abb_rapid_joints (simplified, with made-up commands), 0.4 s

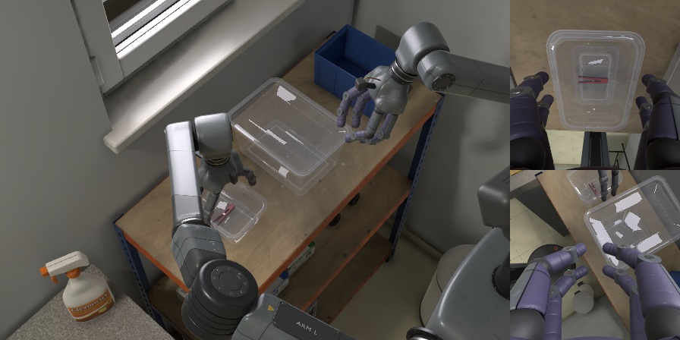R joints 33 74 -7 137 101 -89 84, 517 -217 1228, 27 40 -88, 87 -50 4, 26, tips 22 -23 176, 22 22 176, -22 23 176, -22 -23 176. L joints 109 23 -121 70 -65 76 -49, 691 55 1069, 0 0 -100, 4 -100 0, 151, tips 22 88 176, 22 -87 176, -22 -87 176, -22 87 176. Torso joints 718. Camera 38 614 2441, 39 -41 -83, -74 -67 -2
T_ROB_R: MoveAbsJ [32.8,74.0,-7.5,137.0,100.6,-89.1,84.5], v10, fine, tool0;
T_ROB_R: g_MoveTo 25.6;
T_ROB_R: Set_thumb [22.3,-22.7,176.1];
T_ROB_R: Set_index [22.1,22.1,176.0];
T_ROB_R: Set_middle [-22.1,22.5,175.7];
T_ROB_R: Set_ring [-22.1,-22.7,175.7];
T_ROB_L: MoveAbsJ [109.4,22.9,-120.8,69.6,-64.7,75.7,-49.0], v10, fine, tool0;
T_ROB_L: g_MoveTo 151.3;
T_ROB_L: Set_thumb [22.1,88.1,176.1];
T_ROB_L: Set_index [22.1,-87.0,176.0];
T_ROB_L: Set_middle [-22.1,-87.0,175.9];
T_ROB_L: Set_ring [-22.1,87.5,176.0];
Set_torso [717.7];

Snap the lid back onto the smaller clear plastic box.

T_ROB_R: MoveAbsJ [32.7,74.0,-7.4,137.1,100.7,-89.0,84.5], v10, fine, tool0;
T_ROB_R: g_MoveTo 25.9;
T_ROB_R: Set_thumb [22.3,-22.8,176.1];
T_ROB_R: Set_index [22.1,22.7,176.0];
T_ROB_R: Set_middle [-22.1,23.1,176.3];
T_ROB_R: Set_ring [-22.1,-23.2,176.3];
T_ROB_L: MoveAbsJ [111.4,23.6,-119.7,70.4,-64.2,78.0,-48.7], v80, fine, tool0;
T_ROB_L: Set_thumb [22.1,88.5,175.4];
T_ROB_L: Set_index [22.1,-88.0,176.0];
T_ROB_L: Set_middle [-22.1,-86.9,176.1];
T_ROB_L: Set_ring [-22.1,87.4,176.1];
